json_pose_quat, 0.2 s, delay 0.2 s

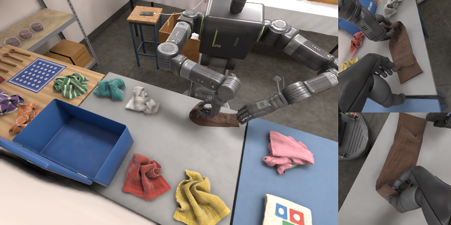R 476 -63 854, -21 -74 -63, 17 61 -77, 4, tips 16 38 123, 20 58 125, 4 56 125, -13 52 122, -27 54 109. L 478 160 851, 0 0 -100, -26 97 0, 55, tips 14 -12 125, 21 -82 125, 4 -82 126, -13 -82 122, -28 -85 109. Base. Camera 964 -108 1514, -53 -14 -84, -25 97 0
{"right": {"position": [0.476, -0.063, 0.854], "rotation": [0.059, -0.123, -0.896, 0.423], "gripper": 0.004, "thumb": [0.016, 0.038, 0.123], "index": [0.020, 0.058, 0.125], "middle": [0.004, 0.056, 0.125], "ring": [-0.013, 0.052, 0.122], "little": [-0.027, 0.054, 0.109]}, "left": {"position": [0.478, 0.160, 0.851], "rotation": [0.000, -0.131, 0.991, 0.000], "gripper": 0.055, "thumb": [0.014, -0.012, 0.125], "index": [0.021, -0.082, 0.125], "middle": [0.004, -0.082, 0.126], "ring": [-0.013, -0.082, 0.122], "little": [-0.028, -0.085, 0.109]}, "base": [0.000, 0.000, 0.000]}

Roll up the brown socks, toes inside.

{"right": {"position": [0.478, -0.060, 0.853], "gripper": 0.000, "thumb": [0.016, 0.043, 0.122], "index": [0.021, 0.055, 0.124], "middle": [0.004, 0.055, 0.124], "ring": [-0.013, 0.053, 0.122], "little": [-0.028, 0.055, 0.109]}, "left": {"rotation": [0.001, -0.131, 0.991, 0.001], "thumb": [0.015, -0.011, 0.125], "ring": [-0.012, -0.083, 0.122]}}
